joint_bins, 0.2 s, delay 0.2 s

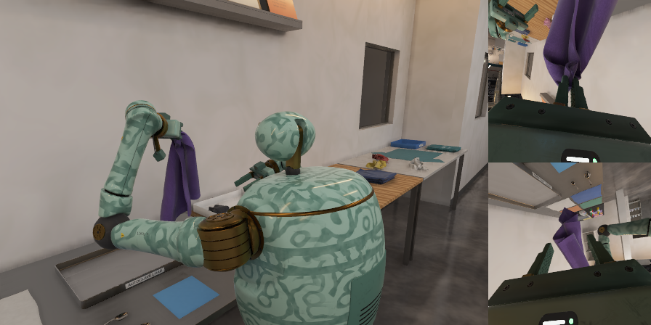R joints 38 46 -4 131 125 -87 10, 412 -151 364, 29 88 -38, -95 31 -1, 66. L joints 86 23 -14 115 116 -117 57, 461 98 573, 53 -78 -34, 83 56 0, 7. Torso joints 324. Base. Camera -383 628 706, 69 -69 -22, -71 -71 -1

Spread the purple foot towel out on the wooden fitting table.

127 128 129 128 129 128 128 152 128 128 128 128 128 128 129 12 128 127 85 128
